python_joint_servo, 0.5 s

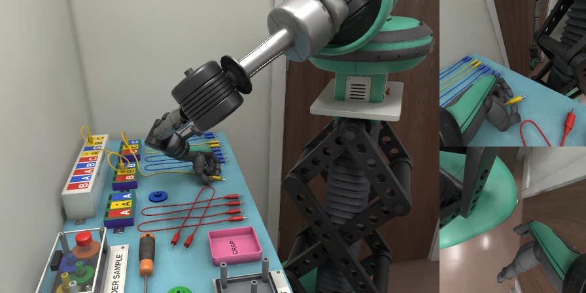R joints -3 21 -68 34 20 -20 51, -21 -270 450, -68 -6 -73, 73 -6 -68, 96, tips 15 -12 123, 21 106 124, 4 106 125, -13 107 122, -28 104 102. L joints 51 50 -86 85 115 -62 -64, 311 155 796, -45 -1 -89, -3 100 0, 8, tips 18 -31 106, 18 -63 108, 6 -43 74, -10 -40 66, -21 -39 59. Torso joints 349. Base. Camera -103 953 1319, 40 -81 -42, -90 -43 -3
right.servo_j([-0.057, 0.371, -1.191, 0.593, 0.352, -0.347, 0.885])
right.gripper.move(0.096)
right.move_thumb(0.015, -0.012, 0.123)
right.move_index(0.021, 0.106, 0.124)
right.move_middle(0.004, 0.106, 0.125)
right.move_ring(-0.013, 0.107, 0.122)
right.move_little(-0.028, 0.104, 0.102)
left.servo_j([0.884, 0.869, -1.500, 1.476, 2.011, -1.082, -1.123])
left.gripper.move(0.008)
left.move_thumb(0.018, -0.031, 0.106)
left.move_index(0.018, -0.063, 0.108)
left.move_middle(0.006, -0.043, 0.074)
left.move_ring(-0.010, -0.040, 0.066)
left.move_little(-0.021, -0.039, 0.059)
torso.move(0.349)
base.move(0.000, 0.000, 0.000)

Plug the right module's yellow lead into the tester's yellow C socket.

right.servo_j([-0.057, 0.372, -1.191, 0.596, 0.351, -0.348, 0.885])
left.servo_j([0.881, 0.869, -1.500, 1.475, 2.012, -1.081, -1.127])
left.gripper.move(0.002)
left.move_thumb(0.017, -0.032, 0.106)
left.move_index(0.018, -0.058, 0.108)
left.move_middle(0.006, -0.044, 0.074)
